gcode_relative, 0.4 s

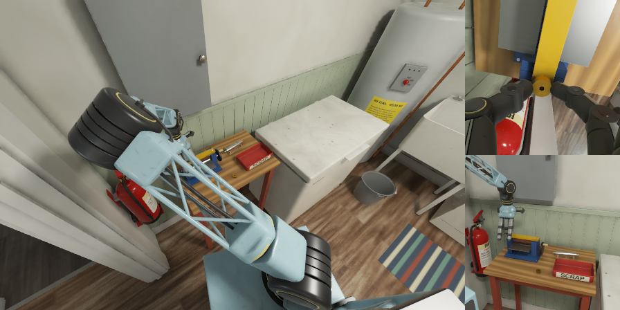R 701 276 160, 0 1 -100, -88 -47 0, 22, tips 0 -25 176, 30 113 167, 0 20 178, -30 112 168. Camera 16 183 916, 64 -18 -75, -27 -96 0

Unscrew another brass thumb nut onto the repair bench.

G91 G1 X0.8 Y-1.0 Z0.3 A-0.1 B-0.6 C40.5 S7.2
M100 (index) 0.0 -10.8 6.4
M100 (ring) 0.0 -8.0 5.0
